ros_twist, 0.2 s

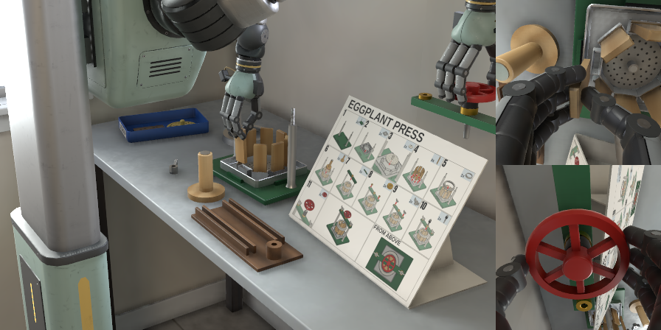R 582 -323 363, 0 1 -100, -100 0 0, 93, tips 0 -57 145, 23 48 146, 0 54 146, -23 50 147. L 423 221 143, -15 -1 -99, 99 5 -15, 4, tips 0 10 145, 23 -3 145, 0 -11 148, -23 -8 146. Base. Camera -488 -1219 780, 50 77 -39, 84 -54 0

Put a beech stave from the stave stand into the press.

right_twist: {linear: {x: 0.000, y: 0.000, z: 0.000}, angular: {x: 0.00, y: 0.00, z: 0.00}}
right_gripper: {position: 0.078}
right_thumb: {thumb_x: 0.000, thumb_y: 0.000, thumb_z: 0.000}
right_index: {index_x: 0.000, index_y: 0.000, index_z: 0.000}
right_middle: {middle_x: 0.000, middle_y: 0.000, middle_z: 0.000}
right_ring: {ring_x: 0.000, ring_y: 0.000, ring_z: 0.000}
left_twist: {linear: {x: 0.029, y: 0.001, z: -0.004}, angular: {x: 0.03, y: 0.04, z: -0.09}}
left_gripper: {position: 0.000}
left_thumb: {thumb_x: 0.000, thumb_y: 0.000, thumb_z: 0.000}
left_index: {index_x: 0.000, index_y: 0.000, index_z: 0.000}
left_middle: {middle_x: 0.000, middle_y: 0.000, middle_z: 0.000}
left_ring: {ring_x: 0.000, ring_y: 0.000, ring_z: 0.000}
cmd_vel: {linear: {x: 0.000, y: 0.000}, angular: {z: 0.00}}
